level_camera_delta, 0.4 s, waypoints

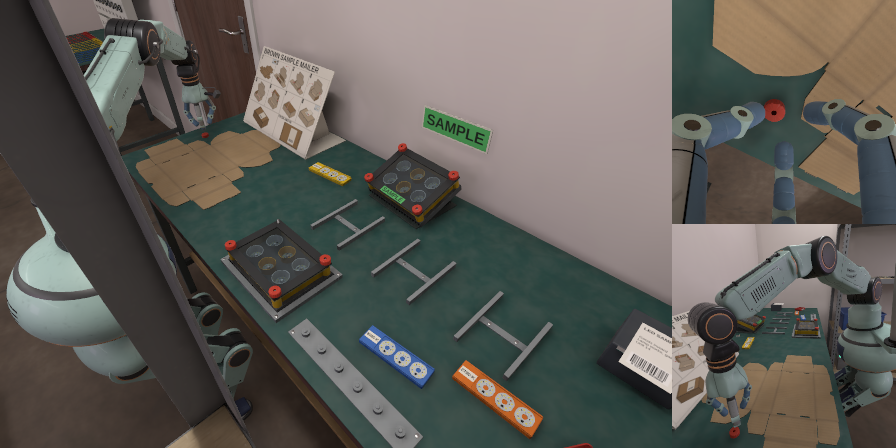R -525 627 1337, 0 100 0, -69 0 -72, 38, tips 0 -27 147, 24 13 146, -23 13 147. Base. Camera 694, -2 65 76, 100 4 0

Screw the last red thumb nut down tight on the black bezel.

R491511514501487500499t500500500i499501500m500500500 B500500500
